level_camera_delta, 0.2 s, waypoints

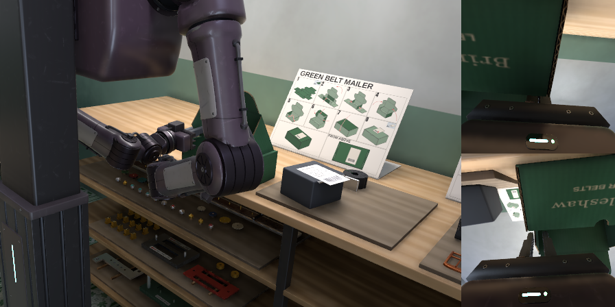R 69 369 1091, 64 -8 77, -77 1 64, 18. L -64 370 1254, 64 -8 76, -77 0 64, 2. Base. Camera 1282, 3 33 94, 100 -8 0

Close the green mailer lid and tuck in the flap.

R517483473492486497526 L499499499500500499498 B500500500
